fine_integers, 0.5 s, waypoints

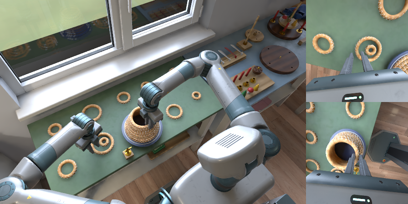R 455 -5 152, 0 1 -100, -100 -8 0, 17. L 527 271 56, 0 0 -100, 42 -91 0, 30. Base. Camera 31 286 1131, 45 -32 -83, -53 -85 4
45527,-529,15166,-23080,21242,39,1692,52675,27055,5567,-30649,-6800,-43,3013,0,0,0

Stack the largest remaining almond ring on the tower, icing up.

45632,-384,14767,-23177,21333,241,1432,52674,27021,2632,-30744,-6823,7,2408,2,-12,-3
